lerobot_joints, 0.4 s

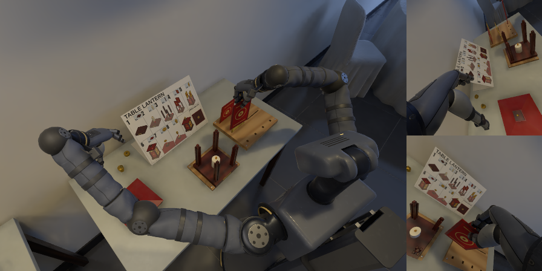R joints 119 29 -78 102 87 -92 63, 489 -43 1148, 2 0 -100, 98 21 2, 0, tips 15 38 124, 21 54 125, 4 52 125, -12 51 121, -27 50 109. L joints 106 54 -53 42 94 -113 -55, 540 490 1146, 0 0 -100, -58 82 0, 96, tips 15 12 123, 21 -106 124, 4 -106 125, -13 -107 122, -28 -104 102. Torso joints 583. Base. Camera 8 435 1795, 52 -32 -79, -53 -85 0
{"right_j1.pos": 119.4, "right_j2.pos": 28.7, "right_j3.pos": -77.8, "right_j4.pos": 102.3, "right_j5.pos": 87.0, "right_j6.pos": -92.4, "right_j7.pos": 63.0, "right_grip.pos": 0, "right_thumb_x.pos": 15.4, "right_thumb_y.pos": 38.4, "right_thumb_z.pos": 124.3, "right_index_x.pos": 21.1, "right_index_y.pos": 54.0, "right_index_z.pos": 124.9, "right_middle_x.pos": 3.5, "right_middle_y.pos": 52.2, "right_middle_z.pos": 125.2, "right_ring_x.pos": -12.0, "right_ring_y.pos": 51.0, "right_ring_z.pos": 121.1, "right_little_x.pos": -27.2, "right_little_y.pos": 49.8, "right_little_z.pos": 109.5, "left_j1.pos": 106.2, "left_j2.pos": 53.6, "left_j3.pos": -52.5, "left_j4.pos": 42.4, "left_j5.pos": 93.8, "left_j6.pos": -113.1, "left_j7.pos": -54.5, "left_grip.pos": 100, "left_thumb_x.pos": 15.1, "left_thumb_y.pos": 12.0, "left_thumb_z.pos": 123.1, "left_index_x.pos": 21.1, "left_index_y.pos": -105.7, "left_index_z.pos": 124.2, "left_middle_x.pos": 4.0, "left_middle_y.pos": -106.2, "left_middle_z.pos": 125.3, "left_ring_x.pos": -12.5, "left_ring_y.pos": -106.9, "left_ring_z.pos": 121.5, "left_little_x.pos": -28.1, "left_little_y.pos": -104.4, "left_little_z.pos": 102.2, "t1.pos": 582.6, "forward.pos": 0.0, "left.pos": 0.0, "turn_left.pos": 0.0}

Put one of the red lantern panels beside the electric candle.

{"right_j1.pos": 121.9, "right_j2.pos": 11.6, "right_j3.pos": -79.4, "right_j4.pos": 87.7, "right_j5.pos": 86.3, "right_j6.pos": -92.3, "right_j7.pos": 65.6, "right_grip.pos": 0, "right_thumb_x.pos": 15.9, "right_thumb_y.pos": 48.0, "right_thumb_z.pos": 121.4, "right_index_x.pos": 20.7, "right_index_y.pos": 50.0, "right_index_z.pos": 123.5, "right_middle_x.pos": 3.9, "right_middle_y.pos": 49.1, "right_middle_z.pos": 123.9, "right_ring_x.pos": -12.7, "right_ring_y.pos": 50.8, "right_ring_z.pos": 121.1, "right_little_x.pos": -27.2, "right_little_y.pos": 49.7, "right_little_z.pos": 109.4, "left_j1.pos": 106.0, "left_j2.pos": 53.7, "left_j3.pos": -52.5, "left_j4.pos": 42.6, "left_j5.pos": 93.9, "left_j6.pos": -113.0, "left_j7.pos": -54.4, "left_grip.pos": 100, "left_thumb_x.pos": 15.1, "left_thumb_y.pos": 12.0, "left_thumb_z.pos": 123.1, "left_index_x.pos": 21.1, "left_index_y.pos": -105.6, "left_index_z.pos": 124.2, "left_middle_x.pos": 4.0, "left_middle_y.pos": -106.2, "left_middle_z.pos": 125.3, "left_ring_x.pos": -12.5, "left_ring_y.pos": -106.9, "left_ring_z.pos": 121.5, "left_little_x.pos": -28.1, "left_little_y.pos": -104.4, "left_little_z.pos": 102.2, "t1.pos": 583.5, "forward.pos": -0.1, "left.pos": 0.0, "turn_left.pos": 0.0}
